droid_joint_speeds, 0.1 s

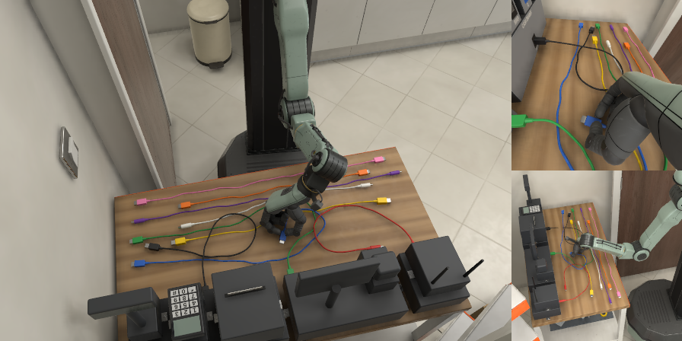R joints -5 22 100 -37 -111 109, 652 -73 5, 44 1 -90, -35 -92 -18, 1, tips 23 40 127, 25 69 130, 8 52 86, -13 49 76. Torso joints 573. Base. Camera 1149 -178 1108, -55 4 -84, 9 100 -2

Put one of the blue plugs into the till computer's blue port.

[-0.22, 0.07, -0.34, -0.55, 0.05, -0.12, 0.96, 0.000, 0.000, 0.000, -0.005, 0.011, 0.000, 0.000, 0.000, 0.000, 0.000, 0.000, 0.000, 0.000, 0.000, 0.000, 0.00]
